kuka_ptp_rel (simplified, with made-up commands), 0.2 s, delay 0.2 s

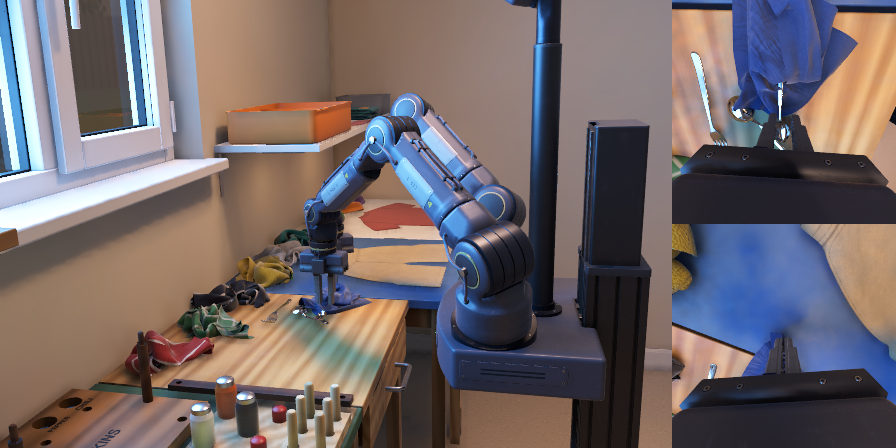R joints 16 42 0 90 -25 46 -119, 502 -326 791, 0 4 -100, -86 -51 -2, 2. L joints -49 70 -20 71 4 54 123, 471 -136 801, 0 1 -100, -100 7 0, 20. Torso joints 466. Base. Camera 41 1355 1353, 25 -94 -23, -97 -25 -4

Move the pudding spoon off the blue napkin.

R: GRIP(0.0)
L: PTP_REL {A1 0.25, A2 0.92, A3 -0.21, A4 -0.33, A5 0.40, A6 -0.53, A7 0.79}
